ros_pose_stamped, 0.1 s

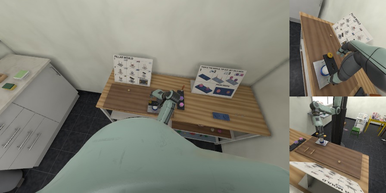R 511 -192 173, 0 -1 -100, 92 39 0, 96, tips 20 -1 149, 31 114 150, 8 114 150, -14 49 79. Camera 97 -13 979, 51 -10 -86, -19 -98 0
pose: {position: {x: 0.5109, y: -0.1918, z: 0.1726}, orientation: {x: 0.554, y: 0.832, z: -0.002, w: 0.003}}
gripper: {position: 0.0958}
thumb: {thumb_x: 0.0197, thumb_y: -0.0009, thumb_z: 0.1488}
index: {index_x: 0.0309, index_y: 0.1141, index_z: 0.1498}
middle: {middle_x: 0.0082, middle_y: 0.1137, middle_z: 0.1502}
ring: {ring_x: -0.0135, ring_y: 0.0486, ring_z: 0.0793}

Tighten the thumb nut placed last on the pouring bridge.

pose: {position: {x: 0.5107, y: -0.1919, z: 0.1723}, orientation: {x: 0.555, y: 0.832, z: -0.002, w: 0.002}}
gripper: {position: 0.0951}
thumb: {thumb_x: 0.0200, thumb_y: -0.0013, thumb_z: 0.1487}
index: {index_x: 0.0309, index_y: 0.1132, index_z: 0.1498}
ring: {ring_x: -0.0135, ring_y: 0.0488, ring_z: 0.0788}
